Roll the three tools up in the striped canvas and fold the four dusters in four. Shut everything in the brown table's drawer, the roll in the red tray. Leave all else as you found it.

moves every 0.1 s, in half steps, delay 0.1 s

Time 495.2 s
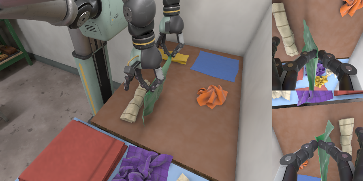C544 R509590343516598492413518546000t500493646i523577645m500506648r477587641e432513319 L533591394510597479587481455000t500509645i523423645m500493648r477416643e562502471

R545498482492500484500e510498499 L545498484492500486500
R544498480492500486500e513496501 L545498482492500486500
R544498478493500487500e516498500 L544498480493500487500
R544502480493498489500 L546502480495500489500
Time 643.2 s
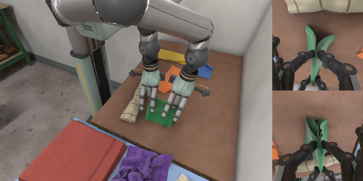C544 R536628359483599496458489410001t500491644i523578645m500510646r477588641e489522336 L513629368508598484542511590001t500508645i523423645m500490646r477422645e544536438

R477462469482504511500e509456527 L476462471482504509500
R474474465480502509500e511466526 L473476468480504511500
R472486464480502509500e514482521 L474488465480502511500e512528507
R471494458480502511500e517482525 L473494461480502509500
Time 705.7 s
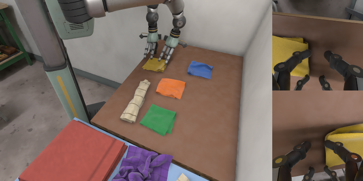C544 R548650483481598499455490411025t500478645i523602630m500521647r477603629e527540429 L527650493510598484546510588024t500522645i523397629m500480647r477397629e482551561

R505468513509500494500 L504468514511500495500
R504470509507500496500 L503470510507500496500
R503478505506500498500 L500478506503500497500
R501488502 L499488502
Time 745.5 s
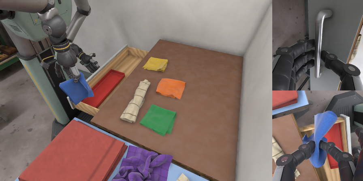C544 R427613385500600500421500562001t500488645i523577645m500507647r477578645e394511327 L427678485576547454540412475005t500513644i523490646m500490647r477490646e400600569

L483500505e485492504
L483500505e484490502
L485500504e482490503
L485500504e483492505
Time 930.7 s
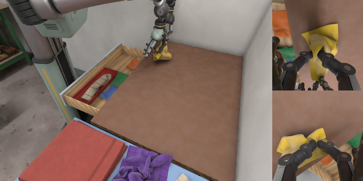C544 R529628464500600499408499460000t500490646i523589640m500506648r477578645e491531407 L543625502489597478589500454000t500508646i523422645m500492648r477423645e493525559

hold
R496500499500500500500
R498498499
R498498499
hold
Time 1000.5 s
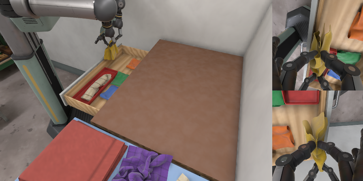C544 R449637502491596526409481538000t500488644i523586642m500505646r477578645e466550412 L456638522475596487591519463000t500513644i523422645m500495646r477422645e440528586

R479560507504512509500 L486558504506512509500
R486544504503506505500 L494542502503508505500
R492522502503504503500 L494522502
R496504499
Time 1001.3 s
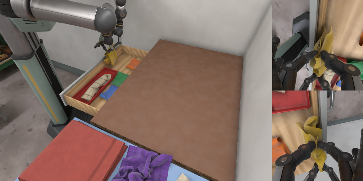C544 R445648504487594530414474545000t500488644i523586642m500505646r477578645e464562412 L453649523468595493586526456000t500513644i523422645m500494646r477422645e446536579

L499498496
R499500496
hold
hold
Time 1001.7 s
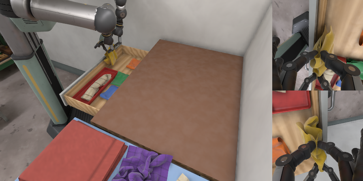C544 R445648503487594530414474545000t500488644i523586642m500505646r477578645e464562412 L453649522468595493586526456000t500513644i523422645m500494646r477422645e446536579

L498500499
hold
hold
hold
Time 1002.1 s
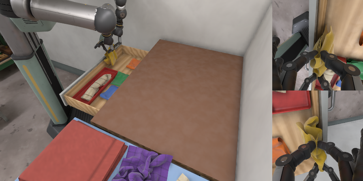C544 R445648503487594530414474545000t500488644i523586642m500505646r477578645e464562412 L453649522468595493586526456000t500513644i523422645m500494646r477422645e446536579

R498488499499500498500 L498488499
R499478498499500496500 L499478496498500499500
R503468495497500497500 L502466493497500497500
R506462492497500495500 L504462493498500494500
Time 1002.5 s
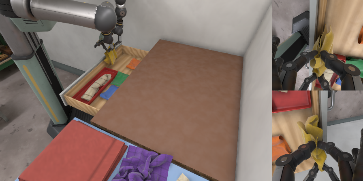C544 R445646503488595529414476545000t500488644i523586642m500505646r477578645e464561412 L454646522469595492586525455000t500513644i523422645m500495646r477422645e445535580

R515468486496500493500 L513470486496500493500
R522480480496500491500 L521480478494500491500
R525492477495500489500 L527490476496500491500
R523500477496500491500 L525500477496500491500
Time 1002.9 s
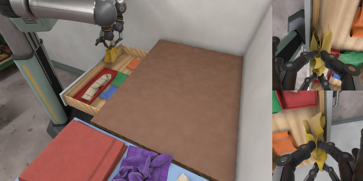C544 R449640500494596526413482545000t500488645i523586642m500505646r477578645e465555411 L458641519475596489587518455000t500513644i523422645m500495646r477422645e444531581

R512518484497500495500 L511518485
R500534494 L500534494
R490540501501500502500 L492540502
R486536504503500503500 L487536505502500501500
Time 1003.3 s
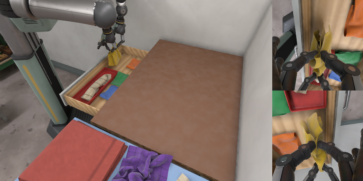C544 R452645498497597524412486546000t500488645i523586642m500505646r477578645e465556410 L460646516477597488588515455000t500513644i523422645m500495646r477422645e445534579

R485526506503500503500 L483526506503500503500
R485516506 L485516504
R490506503 L490506503
L494500502
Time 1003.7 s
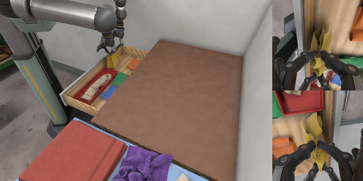C544 R449650499495596526413483545000t500488645i523586642m500505646r477578645e464561411 L457652518476596489588517455000t500513644i523422645m500495646r477422645e446538579

R498500499
hold
hold
hold
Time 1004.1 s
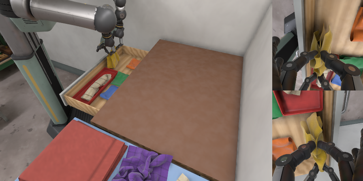C544 R449651499495596526413483545000t500488645i523586642m500505646r477578645e464561411 L457651518476596489588517455000t500513644i523422645m500495646r477422645e446538579

hold
hold
hold
hold
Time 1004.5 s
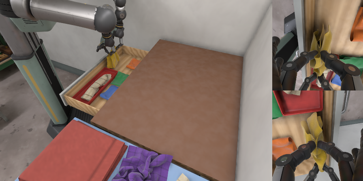C544 R449651499495596526413483545000t500488645i523586642m500505646r477578645e464561411 L457651518476596489588517455000t500513644i523422645m500495646r477422645e446538579

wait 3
R502504499503500503500 L502506499503500503500
R506512500503500505500 L506512500503500505500
R512520499504500507500 L512520499504500507500
R514526496504500509500 L516526498504500509500
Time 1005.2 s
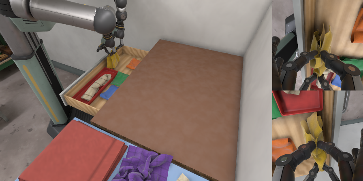C544 R450652499493596527413481545000t500488645i523586642m500505646r477578645e464563410 L458653518473596490587519455000t500513644i523422645m500495646r477422645e447539577

R517528494507500511500 L517526494507500511500
R518526491506500509500 L518524491506500509500
R522524488504500509500 L522524488504500507500
R519524487504500507500 L520524489504500507500
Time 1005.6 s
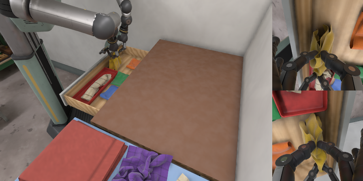C544 R454658498486594531415473544000t500488644i523586642m500505646r477578645e462567407 L462659517467594494585527456000t500513644i523422645m500494646r477422645e451543569

R520524489503500505500 L520524489503500505500
R520524489503500505500 L519526487503500503500
R518526489 L520524489503502503500e508536461
R518526489503502503500 L518524489e506538461
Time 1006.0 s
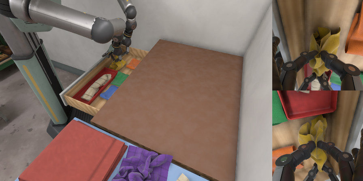C544 R458664496481592533416467543000t500488644i523586642m500505646r477578645e461570405 L467665515462592496584533457000t500512644i523422645m500494646r477422645e454548559

R518524489 L518524489502500501500e505532457
R519524487501500502500 L518524489503500503500e505526449
R517526487501500504500 L518526489
R522522488503500503500 L522524488501500504500
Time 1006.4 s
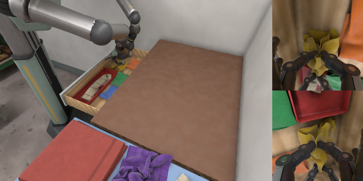C544 R463670494479592534417465543000t500488644i523586642m500505646r477578645e460572404 L471671512459591498583536457000t500512644i523422645m500494646r477422645e456555551

R522522488503500503500 L522524488503500503500
R521522486503500503500 L521522486502500501500e495542439
R521520486 L521518486e492544438
R522518488 L519518487e490536438
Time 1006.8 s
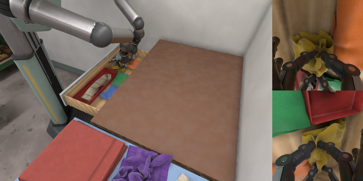C544 R468675491476590536418461542000t500488644i523586642m500505646r477578645e459574405 L476676510457590499582539457000t500512644i523422645m500494646r477422645e456562539

R518514489 L516514490500500500500e492528444
R512510491 L511508493e493524456
R507504496 L505502497e495514474
Le496506486
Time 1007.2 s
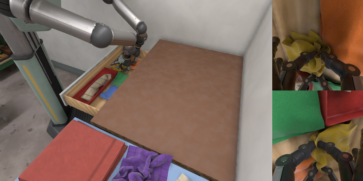C544 R472678489476590536418461542000t500488644i523586642m500505646r477578645e459575406 L481680507456590499582539457000t500512644i523422645m500494646r477422645e454568529

L496498501
hold
hold
hold
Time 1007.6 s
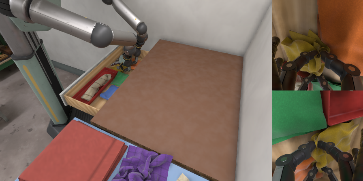C544 R473679489476590536418461542000t500488644i523586642m500505646r477578645e459575406 L481680507456590499582539457000t500512644i523422645m500494646r477422645e454569528

L495498503
R497498503 L493496504
hold
hold
hold
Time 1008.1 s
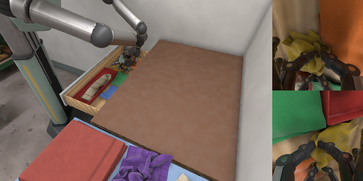C544 R472679489476590536418461542000t500488644i523586642m500505646r477578645e459575406 L481680507456590499582539457000t500512644i523422645m500494646r477422645e454568529

hold
R501494498 L498496501
R503492497498500499500 L499492498499500498500
R505490497497500497500 L501490498499500496500
R503490495497500495500 L503490497497500495500
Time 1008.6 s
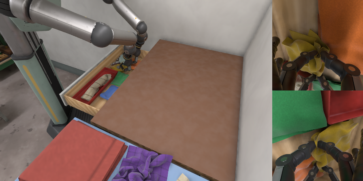C544 R473678488477591535418462543000t500488644i523586642m500505646r477578645e459574406 L481679507457590499582538457000t500512644i523422645m500494646r477422645e454568529

R505492495 L503490497
R507492494499500496500 L503490495497500497500
R507492494498500494500 L505492495498500494500
R507494494497500495500 L505494497498500494500
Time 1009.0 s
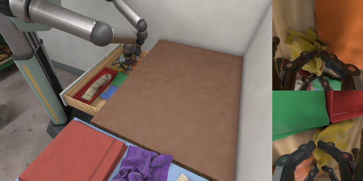C544 R475676487480592534417466543000t500488644i523586642m500505646r477578645e460573405 L483677506460592497583534457000t500512644i523422645m500494646r477422645e455565532

R507496494497500495500 L505496495497500495500
R507496494497500495500 L505496495497500495500
R507498494497500495500 L505496495497500495500
R507498494497500495500 L507496494496500493500
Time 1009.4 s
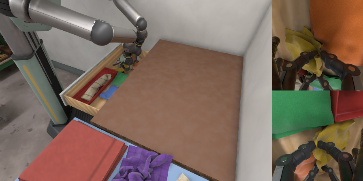C544 R477676486483593532415470544000t500488644i523586642m500505646r477578645e460572405 L485677505464593495584530456000t500512644i523422645m500494646r477422645e455564535

R507498494497500495500 L505498495497500495500
R507500494498500494500 L505500497497500495500
R507500494498500494500 L505500495497500495500
R507502494497500495500 L507500494
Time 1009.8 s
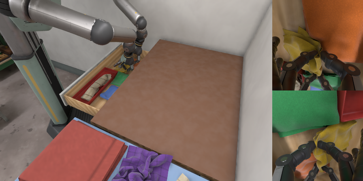C544 R479676485487595530414474544000t500488644i523586642m500505646r477578645e460571404 L487677504468594493586526455000t500512644i523422645m500494646r477422645e455563537

R507502494 L507502494499500496500
R507504494499500496500 L503504495499500496500
L501502498
L498500499499500498500
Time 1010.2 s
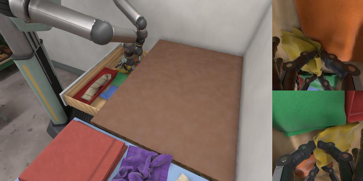C544 R481677483490595529414477545000t500488645i523586642m500505646r477578645e460571404 L489678502470595492586523455000t500512644i523422645m500494646r477422645e455564537

L498498501
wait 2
L496498501
Rt500513494i500502499m500482490r500503499 Lt500489495i500498499m500518490r500498499
R500498500497500497500t500505498i500507495m500493496r500511494 L498498501498500499500t500496498i500488494m500506496r500489495
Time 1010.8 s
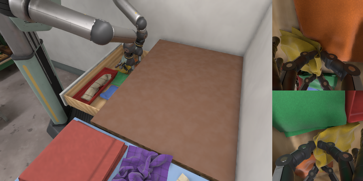C544 R481677483490595529413477545000t500488645i523586642m500505646r477578645e460571404 L489678502471595492586523455000t500512644i523422645m500494646r477422645e455564537

Rt500496500i500511492m500507500r500516491 L500498500497500497500t500504500i500482490m500493500r500484491
R499500498497500497500t500493501m500512501r500518489 L500498500497500495500t500507501i500485491m500488501r500482489
R501500498497500495500t500492501i500509493m500513501r500516489 L502498499t500508501i500488491m500487501r500487491
R502498499498500494500m500509501 L500498500499500496500t500505501i500492494m500492501r500489492
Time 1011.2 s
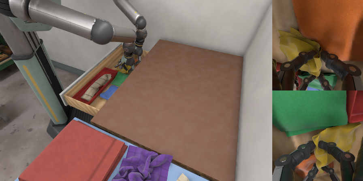C544 R481677483492596527413480545006t500486644i523593637m500510646r477592637e460570405 L489678502473596490587520455007t500515644i523407637m500490646r477408637e455564540

R501498498499500496500t500497500m500503500r500506495 L499498498498500494500i500492493
R501498498497500497500t500499500i500504497 L500498500
R500498500497500497500i500504497 L500498500497500497500
Ri500504497
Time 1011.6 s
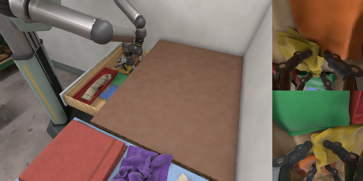C544 R482677483495597525412483545020t500481645i523597634m500518646r477603629e461570405 L490678502476596489587517455019t500519645i523399630m500482646r477399631e455563542

Ri500504496
hold
hold
R498498499499500498500
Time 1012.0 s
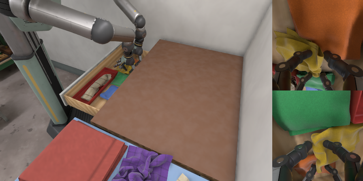C544 R482677483496597525412484546020t500481645i523601631m500518646r477603629e461570405 L490678502477597488588515454019t500519645i523397629m500482646r477399631e455563543

R499498498 L498498501499500498500
R501498498499500496500 L500498500499500496500
R504498499497500495500 L502498499497500495500
R503498497496500493500 L503498497496500493500
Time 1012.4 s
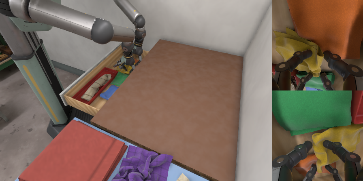C544 R482677482497597524412486546020t500481645i523602629m500518646r477603629e461570405 L490678501478597488588514454019t500519645i523397629m500482646r477399631e455563544

R503498497496500493500 L503498497496500493500
R503498497496500493500 L503498497496500493500
R503498497496500493500 L503498497496500493500
R503500497496500493500 L503498497496500493500
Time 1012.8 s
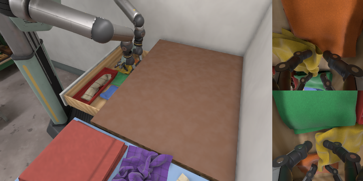C544 R484677482502598522412492546020t500481645i523602629m500518646r477603629e461569405 L492678501483597485588508454019t500519645i523397629m500482646r477399631e455562548

R503500497496500493500 L501498498497500495500
R501498498498500494500 L504498499497500495500
R503496497498500494500 L503498497496500493500
R503498497496500493500 L501498498498500492500
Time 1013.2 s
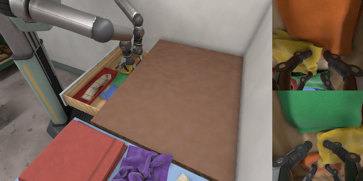C544 R485677481507598519411497546020t500481645i523602629m500518646r477603629e461569406 L493678500487598482589503454019t500519645i523397629m500482646r477399631e454562551

R503498497496500493500 L501498498498500492500
R503496497496500493500 L503496497496500493500
R503496497496500493500 L503496497496500493500
R502496499497500495500 L503498497497500495500
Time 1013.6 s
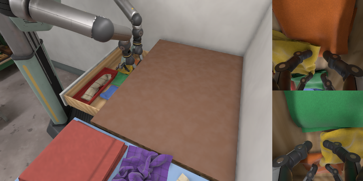C544 R486677480512598517411503546020t500481645i523602629m500518646r477603629e461568406 L494678500493598480589497454019t500519645i523397629m500482646r477399631e454562554

R501498498497500495500 L502498499497498497500
R501498498 L499498498497500497500
hold
L498498501
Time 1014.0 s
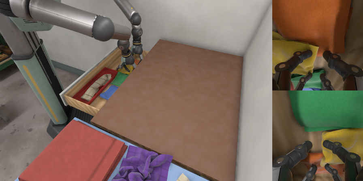C544 R487677480516598515412507546020t500481645i523602629m500518646r477603629e461568407 L495677499496597478589493454019t500519645i523397629m500482647r477399631e453562556

hold
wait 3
L500498500
hold
hold
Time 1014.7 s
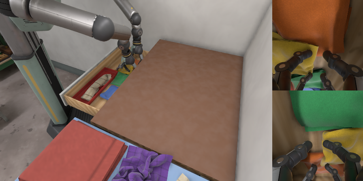C544 R487677480516598515412507546020t500481645i523602629m500518646r477603629e462568407 L496677499496597478588493454019t500519645i523397629m500482647r477399631e453562557

hold
R498486501 L498486499
R496472499499500498500 L496472499
R494456500e508472492 L494458502501498498500
R490448501501500498500e508468490 L491448504
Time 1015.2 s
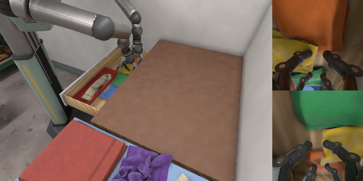C544 R487674480516598514412508546020t500481645i523602629m500518646r477603629e462567406 L495675499496597478588493454019t500519645i523397629m500482647r477399631e453560558

R486444502 L488444509
R482444501501500502500 L489444515
R477446500 L486446518501500502500
R475448498499500504500 L485448521503500503500
